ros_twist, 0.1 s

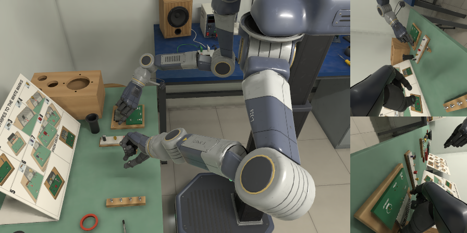R 476 -154 27, 66 2 -75, -2 100 1, 70, tips 15 -12 123, 15 103 125, 6 43 74, -10 40 66, -21 39 59. L 417 194 151, 67 13 -73, -18 98 1, 4, tips 15 -33 125, 16 -60 125, 6 -44 74, -10 -40 66, -21 -39 59. Base. Camera 309 741 855, -5 -72 -69, -100 6 1

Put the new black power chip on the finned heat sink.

right_twist: {linear: {x: -0.001, y: -0.004, z: 0.035}, angular: {x: 0.00, y: 0.00, z: 0.00}}
right_gripper: {position: 0.060}
right_thumb: {thumb_x: 0.001, thumb_y: 0.072, thumb_z: 0.022}
right_index: {index_x: 0.000, index_y: -0.114, index_z: 0.019}
right_middle: {middle_x: 0.000, middle_y: 0.000, middle_z: 0.000}
right_ring: {ring_x: 0.000, ring_y: 0.000, ring_z: 0.000}
right_little: {little_x: 0.000, little_y: 0.000, little_z: 0.000}
left_twist: {linear: {x: 0.000, y: 0.000, z: 0.000}, angular: {x: 0.00, y: 0.00, z: 0.00}}
left_gripper: {position: 0.004}
left_thumb: {thumb_x: 0.000, thumb_y: 0.000, thumb_z: 0.000}
left_index: {index_x: 0.000, index_y: 0.000, index_z: 0.000}
left_middle: {middle_x: 0.000, middle_y: 0.000, middle_z: 0.000}
left_ring: {ring_x: 0.000, ring_y: 0.000, ring_z: 0.000}
left_little: {little_x: 0.000, little_y: 0.000, little_z: 0.000}
cmd_vel: {linear: {x: 0.000, y: 0.000}, angular: {z: 0.00}}
